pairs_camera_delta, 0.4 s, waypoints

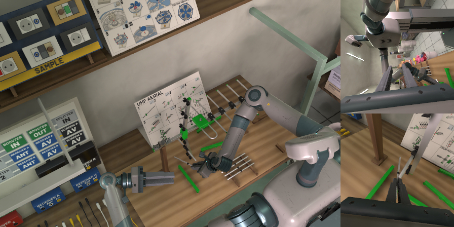R 127 279 1848, -44 19 87, 55 -71 44, 7. L 4 270 1474, 99 -4 12, -6 70 72, 34. Base. Camera 1666, -6 -64 -77

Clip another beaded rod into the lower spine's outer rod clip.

R: position x=-23 y=-9 z=+10 rotation rx=+7.6 ry=+11.7 rz=+12.7 grip=-7 | L: position x=+0 y=+0 z=+0 rotation rx=+0.0 ry=-0.1 rz=+0.0 | base forward=+0 left=+0 turn_left=+0.0
